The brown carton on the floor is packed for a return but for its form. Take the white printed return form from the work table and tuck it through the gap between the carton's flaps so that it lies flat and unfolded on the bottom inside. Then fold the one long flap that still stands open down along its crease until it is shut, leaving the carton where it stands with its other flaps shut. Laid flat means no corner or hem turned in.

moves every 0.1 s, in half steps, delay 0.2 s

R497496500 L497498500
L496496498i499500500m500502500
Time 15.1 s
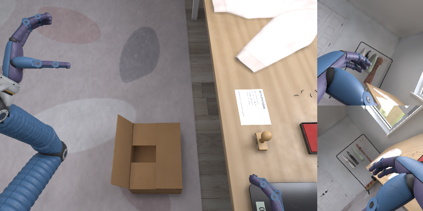C561 R537644266430500571571488569116t515473639i523611642m506611642r489611637e565742134 L429615362590503544538542418116t515527639i523389642m506389642r489389637e376746330

R497496500 Li497500500m499521499r500512501
L497498503i495500500m498554482r499550491
R497496500 Li494500500m500566458r500572464
Li495500500m502547444r502558437
Lr502525447
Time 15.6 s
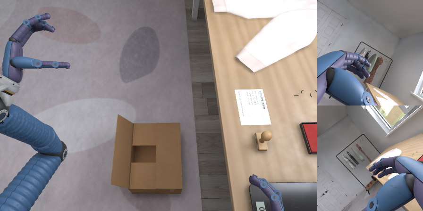C561 R537644266430499571571488569116t515473639i523611642m506611642r489611637e565742134 L429615362590503544538542418101t515527639i519389642m504434631r489427633e376746330

Lr502505479
Lm500501495r501500493
Lt500499500m500500498
L509504498503502503500t500496502i500504500
L528512499504506507500t500493502i500508500
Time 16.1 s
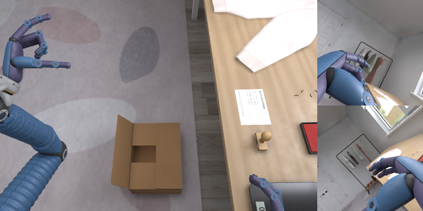C561 R537644266430499571571488569116t515473639i523611642m506611642r489611637e565742134 L429615362590503544538542418085t515527639i515389642m506466581r492469573e376746330

L554522501506510516500t500491502i500510500
L575528498510514520500t500490501i500510500
L588534497511516525500t500491503i500510500
L594540500511516525500t500489501i500510500
L596540500513518523500t500489499i500510500
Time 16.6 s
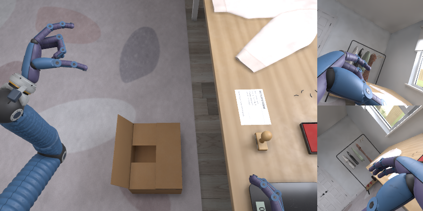C561 R537644266430499571571488569116t515473639i523611642m506611642r489611637e565742134 L446623361592515535523552418064t515514643i515404642m506466580r492468571e374748329

L597540498514518525500t500490499i500510500
L598538496516518524500t500497499i500510500
L599538498516518521500t500495498i500510500e498492507
L599540498516518521500t500494499i500511500
L598538496516518521500t500494501i500511500
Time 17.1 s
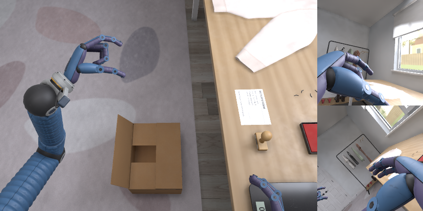C561 R537644266430499571571488569116t515473639i523611642m506611642r489611637e565742134 L473635361592532524498565424044t515502643i515421642m506466580r492468571e373746329

L600536495516518518500t500492501i500511500
L601538496517518517500t500490501i500510500
L601538496517518517500t499489501i500505500
L598536496516518515500t499488501i500503500
L600536495516518515500t499488500
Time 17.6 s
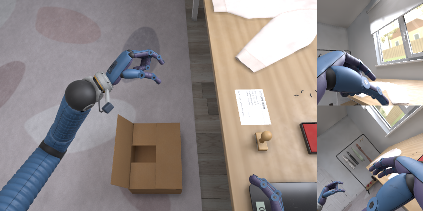C561 R537644266430499571571488569116t515473639i523611642m506611642r489611637e565742134 L500647359588545515474573437025t516490644i515437642m506465580r492468571e378742332

L601536496518518514500t499498500i500505499m500501499r500500498
L601536496519518513500t499501500i500501500m500502500r500500499
L600536495518518511500t499498500
L601536494518518511500t499495500r500500501
L601536494518518511500
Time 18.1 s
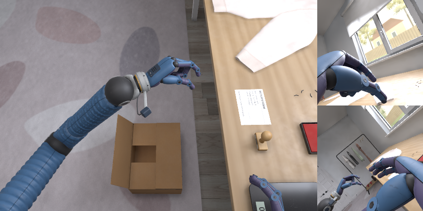C561 R537644266430499571571488569116t515473639i523611642m506611642r489611637e565742134 L525657358584554510456577453018t516486644i515439642m506465580r492468570e385737335

L602536495516516510500t499495500
L602534495516516510500t499497500i500504499m501501499r500500499
L601534494518518508500t499496501m501501497r500499497
L600534495517518507500t499497500i500499500m500501501r500500501
L597536495517516507500r500501502
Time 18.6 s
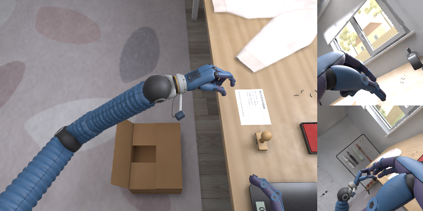C561 R538644266430499571571488569116t515473639i523611642m506611642r489611637e565742134 L553669356579561506442577473013t516481645i515441642m506465580r492468570e398728337

L594536495517516507500m500501501
L578540495514514504500e550466496
L558544499510510502500
R496496501 L538542501507506502500
L525536502
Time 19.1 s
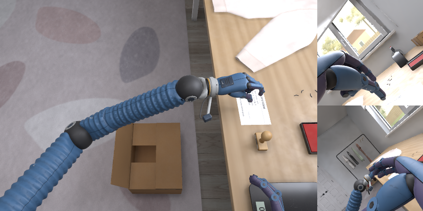C561 R537644266430499571571488569116t515473639i523611642m506611642r489611637e565741134 L578682355576565504435576494013t516480645i515439642m506465580r492469571e414717337

L514520501503502500500
hold
L497496500
hold
hold
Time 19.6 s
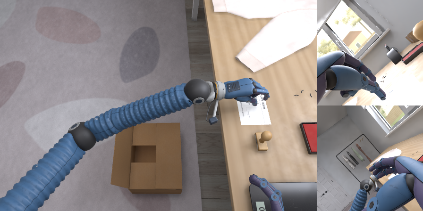C561 R537643266430499572571488569116t515473639i523611642m506611642r489611637e565741134 L582687355575566504434575497013t516480645i515439642m506465580r492469571e416718336

hold
L499494499
L496492498
L494492500t499499499m500501501
hold
hold
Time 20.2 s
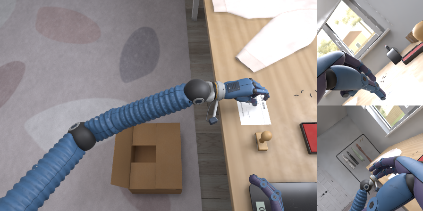C561 R537644266430499571571488569116t515473639i523611642m506611642r489611637e565741134 L582687355575566504434575497013t516480644i515439642m506465580r492469571e416718336

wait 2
L497498500
L496502501
L496504501
L496506501
L496504501
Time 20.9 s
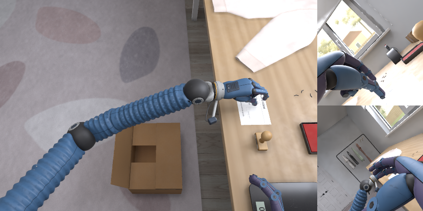C561 R537644266430499571571488569116t515473639i523611642m506611642r489611637e565741134 L582688355575566504434575497011t517477644i515438642m506465581r492469571e415718336

L497504503
L497502500
L497504500
L497502500
L497502500
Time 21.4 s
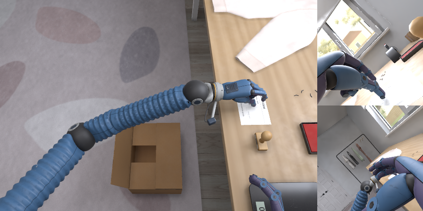C561 R537644266430499571571488569116t515473639i523611642m506611642r489611637e565741134 L581690355575566504434575497011t517477644i515438642m506465581r492469571e415719336

L499504499t498502499
L500506500
L500496500t497504500m500501500
Lt497506500
Lt497506500
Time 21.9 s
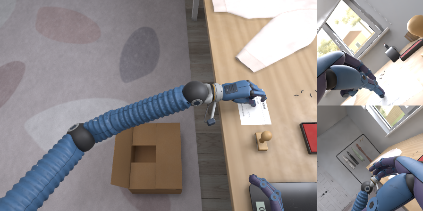C561 R537644266430499571571488569116t515473639i523611642m506611642r489611637e565742134 L581691355575566504434575497008t516475644i515438642m506465581r492469571e414720336

Lt497505500
hold
L497498500t497505499
L490498501
L474498501t497506499
L459498502t497506499
L448498501
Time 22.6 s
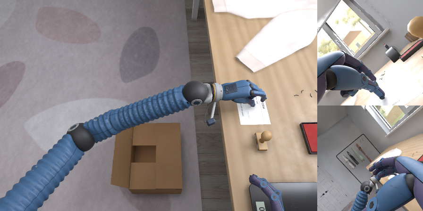C561 R537644266430499571571488569116t515473639i523611642m506611642r489611637e565741134 L580690355575566504434575497010t515478645i515438642m506465581r492469571e414720336

L442500501t497505499
L441500499
L442500501
L445500501
L452498500
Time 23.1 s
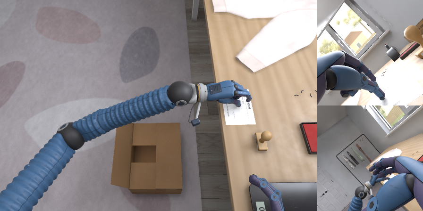C561 R537644266430499572571488569116t515473639i523611642m506611642r489611637e565741134 L567690355575566504435576497011t515478644i515438642m506465581r492469571e403723338

L463500501
L474500501t497505499
hold
L494498500
hold
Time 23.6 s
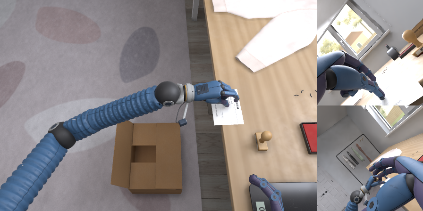C561 R537644266430499571571488569116t515473639i523611642m506611642r489611637e565742134 L557690356575566504435576497011t515478644i515438642m506465581r492469571e392725340

R497496500
L494494500500500497500t497506499
L485482498499500490500
L473476497500498482500
L462484499503498473500t499500500m501500500
L455498497503498470500t500499500
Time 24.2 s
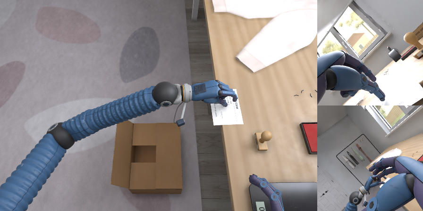C561 R537644266430499571571488569116t515473639i523611642m506611642r489611637e565742134 L555688355578562504438579496013t514480644i515438642m506466581r492469571e391726340

L451506498502498469500t500498500
L452510497502498466500
L451512498502498466500
L452512497503498468500
L451510498502496469500t499500499
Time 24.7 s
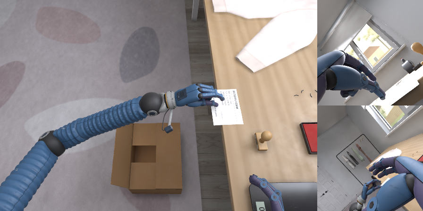C561 R537644266430499572571488569116t515473639i523611642m506611642r489611637e565741134 L543688355593535508465594498011t516479644i515438642m506466581r492469571e374738335

L456516499501498467500e447486507
L469528495502498469500m500500501e463488506
L479534497503498468500e483498499
L487542498503498468500e502518490
L501536499503498473500
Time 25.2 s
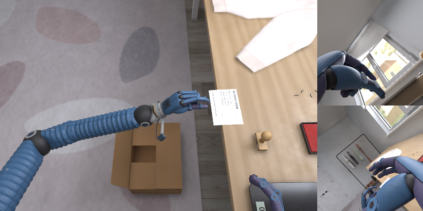C561 R537644266430499571571488569116t515473639i523611642m506611642r489611637e565741134 L534693355599507511493600499010t517476644i515438642m506465581r492469571e362737336

L528522502501500483500
L544504504501500492500
L538496504
L524500503
L510496502
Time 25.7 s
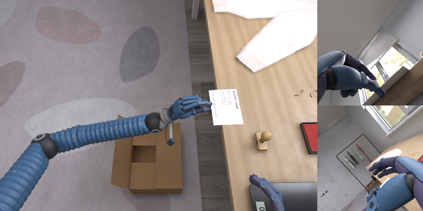C561 R537644266430499571571488569116t515473639i523611642m506611642r489611637e565741134 L541698355599493512507600501010t517476644i515438642m506465581r492469571e371740334

hold
Lt499503498
Lt499497498i500503500
Lt499495498i500505500
Lt499495498
Lt498496498i500505500
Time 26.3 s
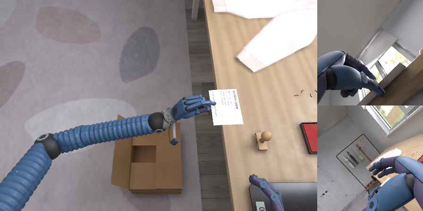C561 R537644266430499572571488569116t515473639i523611642m506611642r489611637e565742134 L542698355599493512507600501004t517471644i515440642m506465581r492469571e372740334

Lt498495498i500505500
Lt498495498i500505500
Lt498497499i499505500
Lt498498499i499507499m500500499
Lt498499500i500503499
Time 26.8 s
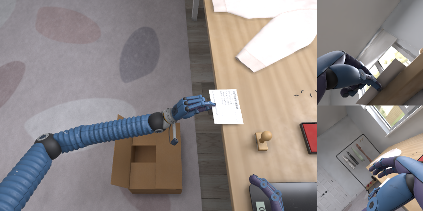C561 R537644266430499572571488569116t515473639i523611642m506611642r489611637e565742134 L542698355599493512507600501000t517460643i515445643m506465582r492469571e372740334

Lt499493499i501508496m500500498r500499499
Lt500488498i503513494m500500496r500500496
Lt500484497i503517493r500500496
Lm500500496r500500496
Lm500500496r500499496
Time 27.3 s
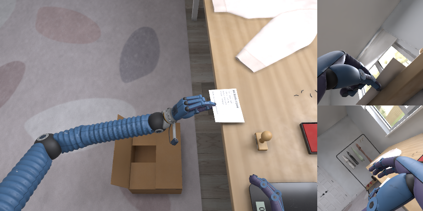C561 R537644266430499572571488569116t515473639i523611642m506611642r489611637e565742134 L542698355599493512507600501000t517459643i515446643m506465580r492469568e372740334

Lm500500496r500499496
Lm500500496r500499497
Lm500500496r500499497
Lr500499497
Lm500500496r500499497
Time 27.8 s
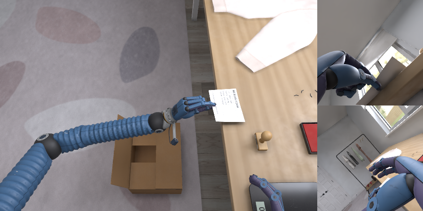C561 R537644266430499572571488569116t515473639i523611642m506611642r489611637e565742134 L542698355599493512507600501000t517459643i515446643m506465577r491467562e372740334

Lr500499498
Lm501500496r499498498
hold
Lm500500496
L497498500
Lm500500496
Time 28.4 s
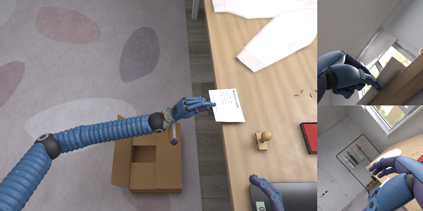C561 R537644266430499572571488569116t515473639i523611642m506611642r489611637e565742134 L542698355599493512507600501000t517459643i515446643m507465575r490464558e372740334

L486492502
L466482501500502500500m501500496
L438476502504506502500
L413476505510512502500m500500496e413434534
L402488507514520504500
